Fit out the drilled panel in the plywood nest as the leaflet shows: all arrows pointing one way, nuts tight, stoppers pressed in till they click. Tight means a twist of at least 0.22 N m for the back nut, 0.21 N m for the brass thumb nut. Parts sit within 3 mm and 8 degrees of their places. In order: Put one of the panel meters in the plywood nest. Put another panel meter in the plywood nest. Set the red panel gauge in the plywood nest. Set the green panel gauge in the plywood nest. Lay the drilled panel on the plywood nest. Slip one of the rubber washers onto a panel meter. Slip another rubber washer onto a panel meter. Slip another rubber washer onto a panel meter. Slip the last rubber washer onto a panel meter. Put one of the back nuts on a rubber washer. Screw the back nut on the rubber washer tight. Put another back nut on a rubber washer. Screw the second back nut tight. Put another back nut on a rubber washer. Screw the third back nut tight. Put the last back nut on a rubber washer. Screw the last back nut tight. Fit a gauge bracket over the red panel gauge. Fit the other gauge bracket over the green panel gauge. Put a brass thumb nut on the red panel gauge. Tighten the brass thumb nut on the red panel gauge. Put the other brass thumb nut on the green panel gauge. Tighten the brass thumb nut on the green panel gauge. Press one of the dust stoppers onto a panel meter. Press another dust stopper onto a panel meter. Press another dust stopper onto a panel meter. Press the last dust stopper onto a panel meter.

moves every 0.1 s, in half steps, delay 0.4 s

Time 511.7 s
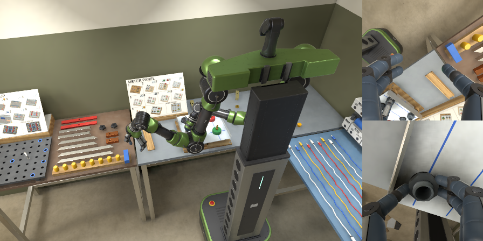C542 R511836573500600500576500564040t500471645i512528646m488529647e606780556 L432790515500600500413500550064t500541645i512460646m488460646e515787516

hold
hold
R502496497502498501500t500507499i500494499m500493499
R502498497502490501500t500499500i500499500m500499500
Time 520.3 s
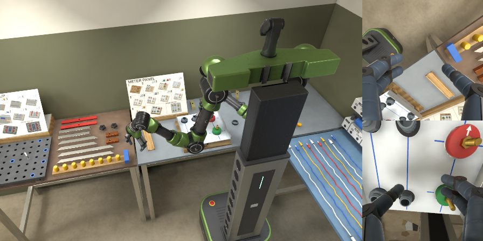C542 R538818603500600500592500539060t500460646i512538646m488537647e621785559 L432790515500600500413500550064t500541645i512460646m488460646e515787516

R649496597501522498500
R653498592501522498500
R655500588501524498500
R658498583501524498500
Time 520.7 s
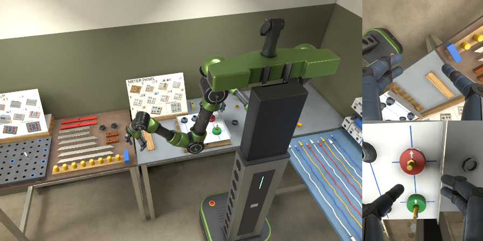C542 R560816620500600500597500526060t500460646i512538646m488537647e629786561 L432790515500600500413500550064t500541645i512460646m488460646e515787516

R660500580501524498500
R662498576501522498500
R663498570501522498500
R665498567501522498500
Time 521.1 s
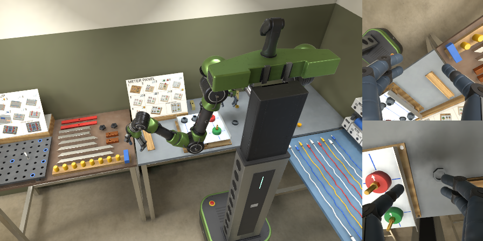C542 R584816635500600500599500514060t500460646i512538646m488537647e635787562 L432790515500600500413500550064t500541645i512460646m488460646e514787516

R668500561501522498500
R671500556501524498500
R671500552501524498500
R673502546500524500500
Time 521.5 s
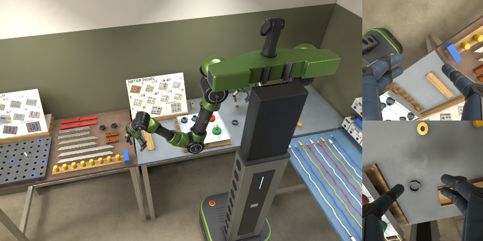C542 R609815647500600500600500501060t500460646i512538646m488537647e640786566 L432790515500600500413500550064t500541645i512460646m488460646e514787516

R674508539498522499500
R674516535501522498500
R673526529501522498500
R671536524501524498500
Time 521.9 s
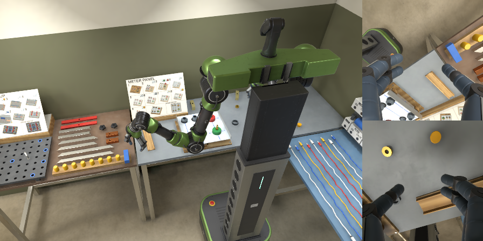C542 R635816656500600500599500488060t500460646i512538646m488537647e646785571 L432790515500600500413500550064t500541645i512460646m488460646e514787516

R670546519501524498500
R666556514501524498500
R660562508501522498500
R646562504501520498500
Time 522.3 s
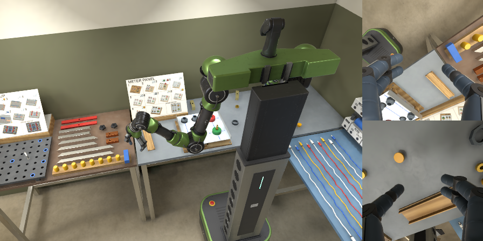C542 R663819662499600500597501476060t500460646i512538646m488537647e654783577 L432790515500600500413500550064t500541645i512460646m488460646e514787516

R627556500501516498500
R596544498501512498500
R567530497499510497500
R536516498
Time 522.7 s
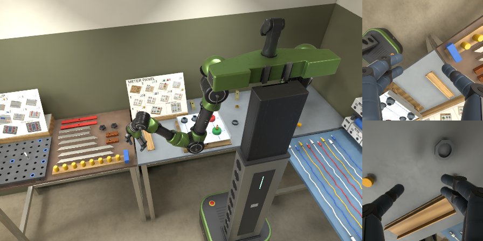C542 R689827665499600500593501464060t500460646i512538646m488537647e664779581 L432790515500600500413500550064t500541645i512460646m488460646e514787516

hold
R504502498
hold
hold
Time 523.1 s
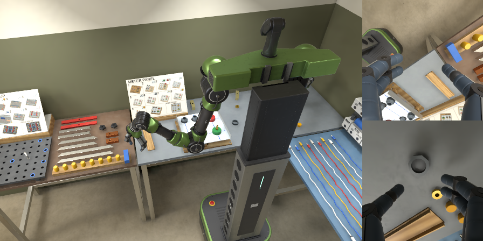C542 R704835665500600500591500457060t500460646i512538646m488537647e672775585 L432790515500600500413500550064t500541645i512460646m488460646e514787516

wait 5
R498500503502498501500
R494500510
R492502521502496501500
R492502525
R493502524500496500500
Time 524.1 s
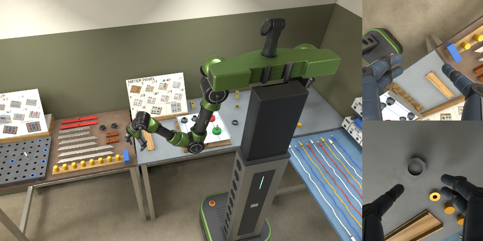C542 R705835665501600500590499457060t500460646i512538646m488537647e673774585 L432790515500600500413500550064t500541645i512460646m488460646e514787516

R494502518
R496500511
hold
hold
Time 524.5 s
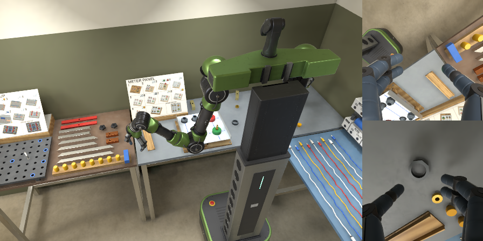C542 R704836667500600500591500458060t500460646i512538646m488537647e674773587 L432790515500600500413500550064t500541645i512460646m488460646e514787516

hold
R499516497
R499536497502502501500
R502562497
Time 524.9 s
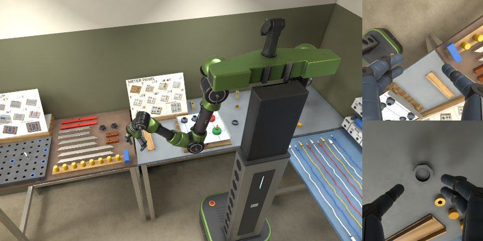C542 R703836670500600500591500459060t500460646i512538646m488537647e674771590 L432790515500600500413500550064t500541645i512460646m488460646e514787516

R502574497
R502568497
R499552497500500500500
R499530497
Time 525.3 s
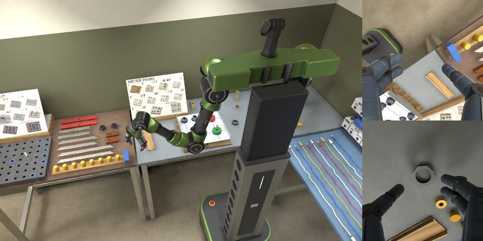C542 R703839670500600500591500459060t500460646i512538646m488537647e674771590 L432790515500600500413500550064t500541645i512460646m488460646e514787516

R499516497
hold
hold
hold
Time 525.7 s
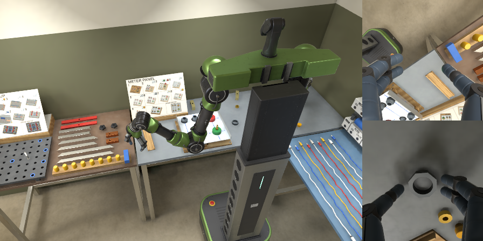C542 R704850670499600500591501458060t500460646i512538646m488537647e676769592 L432790515500600500413500550064t500541645i512460646m488460646e514787516

Rm500501500
Rt500508500i500492500m500492500
Rt500504500i500497500m500497500
Rt500515497i500489498m500488498
Rt500527491i500479495m500478495
Rt500535485i500472491m500471491
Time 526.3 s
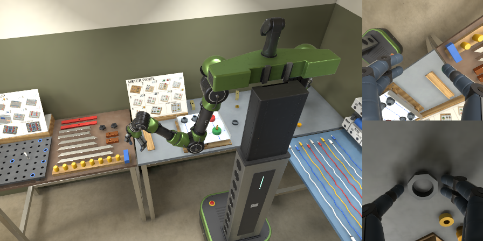C542 R703851670500600500591500458060t500460646i512538646m488537647e676769593 L432790515500600500413500550064t500541645i512460646m488460646e514787516

Rt500530488
R500488500i500473492m500473492
R500474500t500527490i500474493m500474492
R498446499
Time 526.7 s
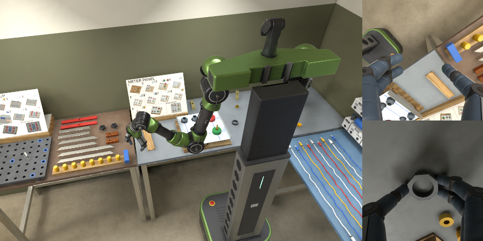C542 R703851670500600500591500458041t500471644i512530646m488530646e676769593 L432790515500600500413500550064t500541645i512460646m488460646e514787516

R497414498t500526491i500475493m500476493
R472402509500494500500t500525491i500476493
R429414526500484500500t500524492i500477494m500477494
R386440540500472500500i500478494m500478494
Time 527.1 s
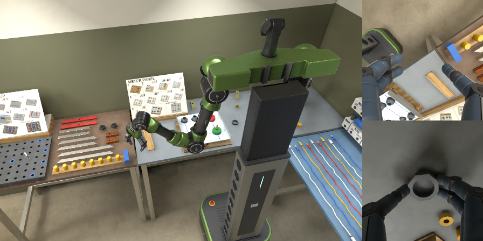C542 R704850670500600500591501458040t500472643i512530646m488529646e676769592 L432790515500600500413500550064t500541645i512460646m488460646e514787516

R356466548499466502500t500523493
R343480547500462500500i500479494m500479494
R337488541499462502500t500522493
R334490535500462500500i500480495m500480495
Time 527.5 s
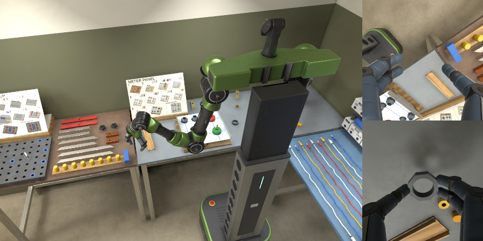C542 R700837672500600501592501461040t500472644i512530646m488529646e673772590 L432790514500600500413500550064t500541645i512460646m488460646e514787516

R332490526500462500500m500481495
R330490516500462500500t500521494i500481495
R330490509499462502500
R331490500501462503500
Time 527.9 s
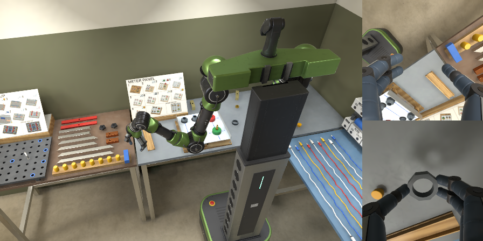C542 R676832679500600500598500479040t500471644i512529646m488529646e664772594 L432790515500600500413500550064t500541645i512460646m488460646e514787516

R330492493501460503500
R331492484501460503500
R333492476500462500500
R334490467500462500500t500520494i500482495m500482495
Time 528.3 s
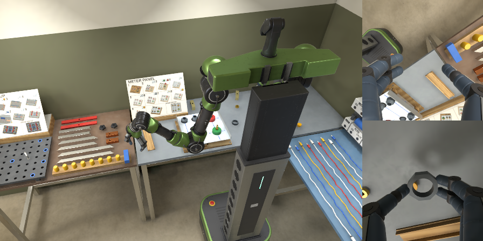C542 R650831683500600500600500500040t500471644i512529646m488529646e654771598 L432790515500600500413500550064t500541645i512460646m488460646e514787516

R336490459500462500500
R337490453499462502500
R340490445499462502500
R342490437499462502500
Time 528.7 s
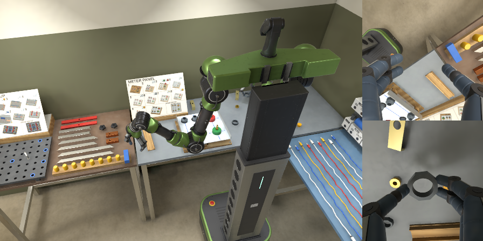C542 R622830682500600500598500522040t500471644i512529646m488529646e643771599 L432790515500600500413500550064t500541645i512460646m488460646e514787516

R344490430501462503500
R349492421501462503500
R353492414499462502500
R359492408499462502500
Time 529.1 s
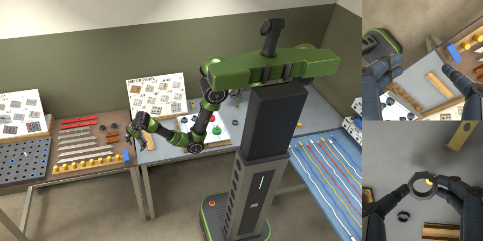C542 R596829675500600500591500542041t500471644i512529646m488529646e632770598 L432790515500600500413500550064t500541645i512460646m488460646e514787516

R363490401499462502500
R367490394500462500500
R373490388500462500500
R379490383500462500500
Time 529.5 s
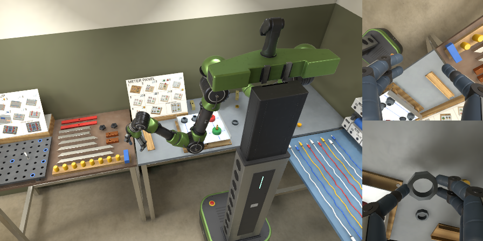C542 R571828664500600500580500560041t500471644i512529646m488529646e621770595 L432790515500600500413500550064t500541645i512460646m488460646e514787516

R385492377499462502500
R393492377499462502500
R407496385499466502500
R430502406499474502500
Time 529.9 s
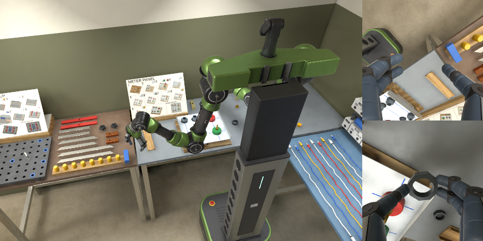C542 R549826648500600500566500575041t500471644i512529646m488529646e611769590 L432790515500600500413500550064t500541645i512460646m488460646e515787516

R455512434499482502500
R478516462
hold
hold
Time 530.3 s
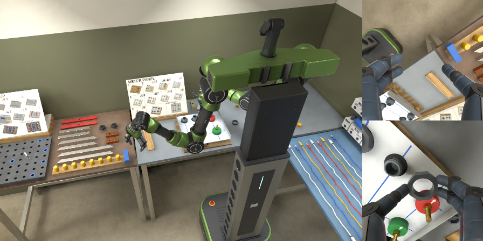C542 R532825629500600500549500587041t500471644i512529646m488529646e602769584 L432790514500600500413500550064t500541645i512460646m488460646e515787516

hold
hold
hold
hold
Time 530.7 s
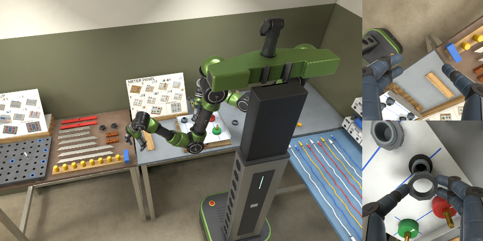C542 R526827621500600500542500591041t500471644i512529646m488529646e599768581 L432790515500600500413500550064t500541645i512460646m488460646e515787516

hold
Rt500519495
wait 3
R497500501
R494502503503500499500
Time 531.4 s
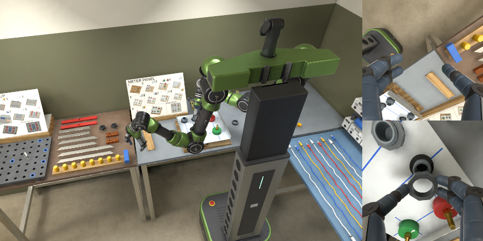C542 R525828621500600499542501591041t500471644i512529646m488529646e599768581 L432790515500600500413500550064t500541645i512460646m488460646e515787516

R491502504
R491502504
R491502504
R491502504503500499500
R491502504
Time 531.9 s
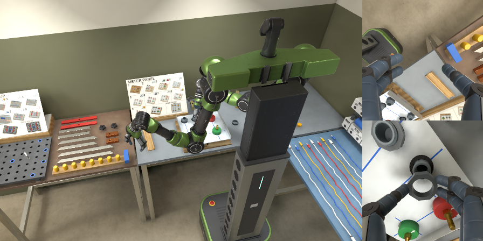C542 R525828621500600500542500591041t500471644i512529646m488528646e599768581 L432790515500600500413500550064t500541645i512460646m488460646e515787516

R491502504
R491502504503500499500
R492504502
R495506501
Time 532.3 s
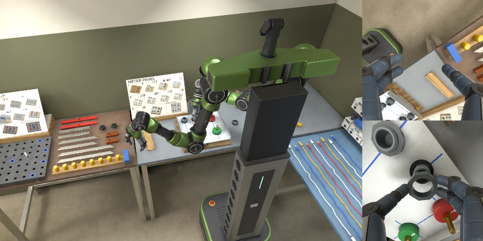C542 R523829622500600501542499591041t500471644i512529646m488528646e597766582 L432790515500600500413500550064t500541645i512460646m488460646e515787516

R497510501
R501512498
R503512499
R504512498
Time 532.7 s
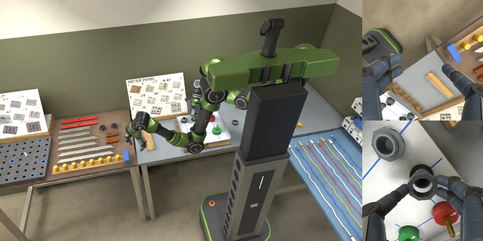C542 R521829623501600502542498591041t500471644i512529646m488528646e595764583 L432790515500600500413500550064t500541645i512460646m488460646e515787516

R503512499
R503512499
R503512499
R504512498
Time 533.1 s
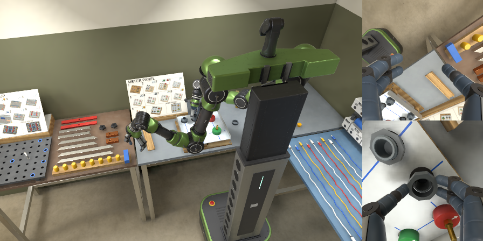C542 R521831623501600502542498591041t500471644i512529646m488528646e594764583 L432790515500600500413500550064t500541645i512460646m488460646e515787516

R504512498
R503512499
R503510499t500518495m500485495
R503498499
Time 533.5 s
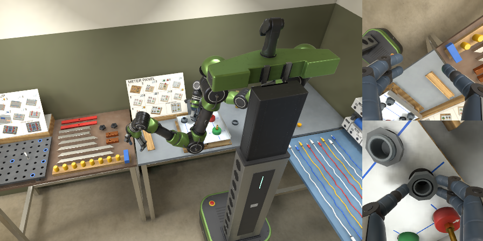C542 R521833623501600502542498591041t500471644i512529646m488528646e594763584 L432790515500600500413500550064t500541645i512460646m488460646e515787516

hold
hold
hold
hold
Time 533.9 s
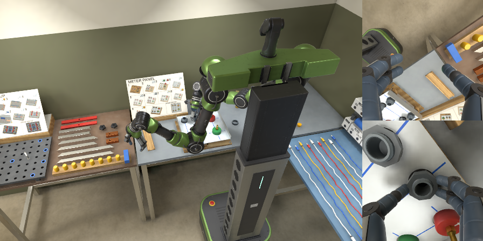C542 R521835623501600502542498591040t500471644i512528646m488527646e594763584 L432790514500600500413500550064t500541645i512460646m488460646e515787516

hold
R501500498500546500500
R501500498500592500500
R501500498500632500500
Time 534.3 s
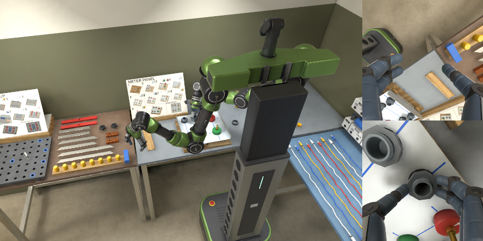C542 R521835623501600502542498591040t500471644i512528646m488527646e594763584 L432790515500600500413500550064t500541645i512460646m488460646e515787516

R499500497502640501500
R499500497501606503500
hold
hold
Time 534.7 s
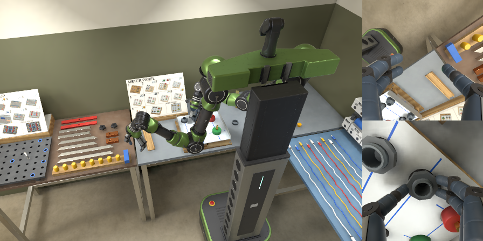C542 R521835623502600502565497576040t500471644i512528646m488527646e596766582 L432790514500600500413500550064t500541645i512460646m488460646e515787516

hold
hold
R501500498500502500500
hold
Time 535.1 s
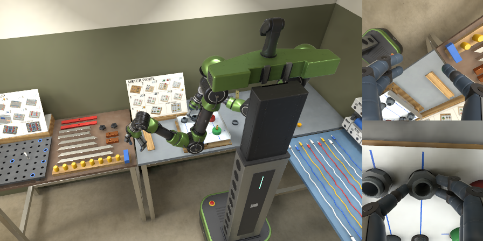C542 R521835623502600501595498532040t500471644i512528646m488527646e604774575 L432790514500600500413500550064t500541645i512460646m488460646e515787516

hold
hold
Rt500509498i500491498m500493498
Rt500500501i500499500m500499500
Rt500498500i500501500m500501500
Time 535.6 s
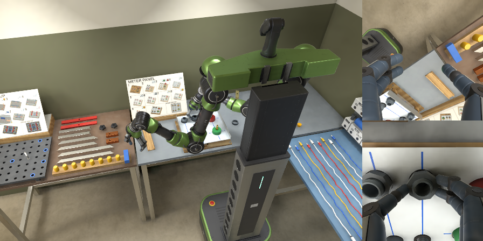C542 R521835623502600501595498530040t500471644i512528646m488527646e604774574 L432790515500600500413500550064t500541645i512460646m488460646e515787516

Rt500497500i500502500m500502500
Rt500497500i500503500m500503500
Rt500497500i500503500m500503500
Rt500498500
hold
R504492498m500502500
R504482498t500499500i500501500
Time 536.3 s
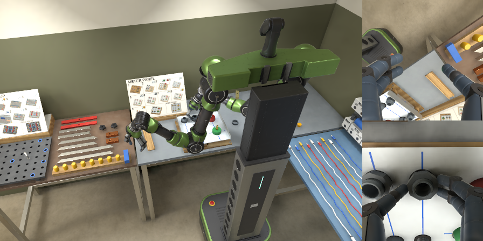C542 R520835623502600501595498530046t500468645i512532646m488530646e604774574 L432790515500600500413500550064t500541645i512460646m488460646e515787516

R508476502500476500500m500502501
R513476510498430503500t500499501m500502501
R510484522498414503500
R500496532497432505500
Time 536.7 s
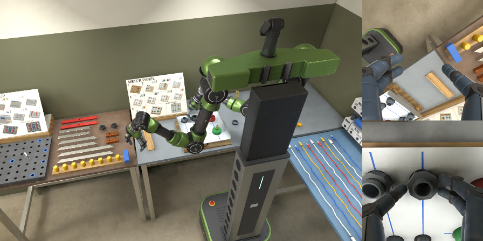C542 R520835622502600501595498530050t500466645i512533646m488533646e604774574 L432790515500600500413500550064t500541645i512460646m488460646e515787516

R495504541
R500504544
R512502547500496500500
R526502543
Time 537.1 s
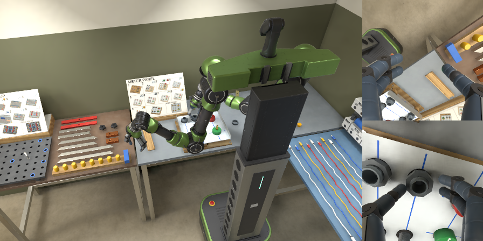C542 R522832625501600501581499558053t500464646i512534646m488535647e602772578 L432790514500600500413500550064t500541645i512460646m488460646e515787516

R538502534
R548502521t500503499
R553502505
R556502487t500505499
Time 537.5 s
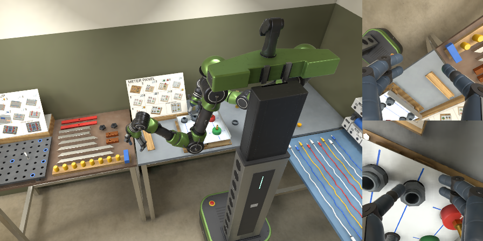C542 R521832632500600500575500566055t500462646i512534646m488535647e598766585 L432790514500600500413500550064t500541645i512460646m488460646e515787516

R553502469t500503500
R543502458
R527502451t500498501
R510502448t500496501
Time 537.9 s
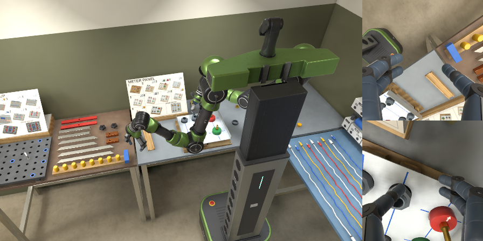C542 R527833636499600500576500565052t500465645i512534646m488535647e601767586 L431790515500600500413500550064t500541645i512460646m488460646e515787516

R495502449t500495501
R480502451t500492501
R469502458t500489501
R455502469t500487502
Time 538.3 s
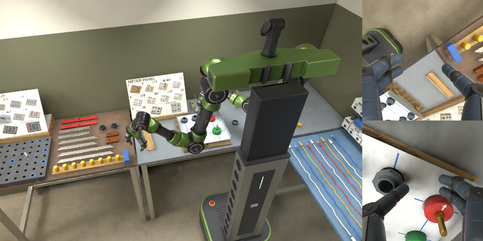C542 R534833631500600500575500566047t500470645i512534646m488535647e607773581 L432790514500600500413500550064t500541645i512460646m488460646e515787516

R447502487t500485502
R445500507t500489501
R454502519
R464500530t500498500
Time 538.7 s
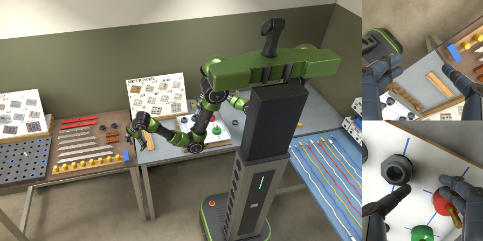C542 R532833623500600500575500566046t500471644i512534646m488535647e608775577 L432790514500600500413500550064t500541645i512460646m488460646e515787516

R478498538t500501500
R492496542t500505500
R507496543t500507500
R521498543t500508500
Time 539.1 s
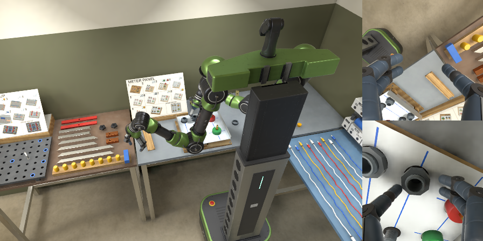C542 R523833624500600500575500566060t500457646i512534646m488535647e602771579 L431790515500600500413500550064t500541645i512460646m488460646e514787516

R534500536t500508500
R545502526t500508499
R552502510t500508499
R555502493t500507499
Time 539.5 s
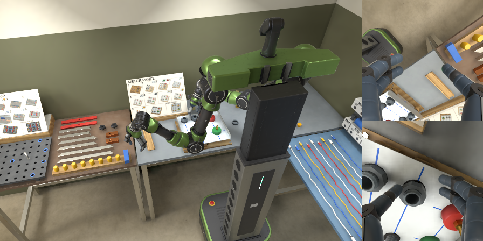C542 R521833631500600500575500566059t500458646i512534646m488535647e598766584 L432790514500600500413500550064t500541645i512460646m488460646e515787516

R555502474
R546500462
R530502453t500498500
R515502451t500496501
